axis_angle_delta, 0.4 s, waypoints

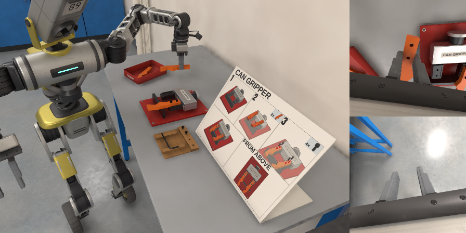R 468 -281 155, 46 0 -89, 0 -100 0, 36. L 151 499 132, 0 1 -100, 84 -55 -1, 21. Base. Camera 1014 -193 657, -64 48 -60, 60 80 0

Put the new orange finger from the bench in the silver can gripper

right position: 0.0 0.1 0.0; rotation: -0.83 0.54 -0.12 0.1
left position: -0.5 -3.3 -0.1; rotation: -0.02 0.01 1.00 17.1; gripper: 0.0
base: 0.0 0.0 0.0
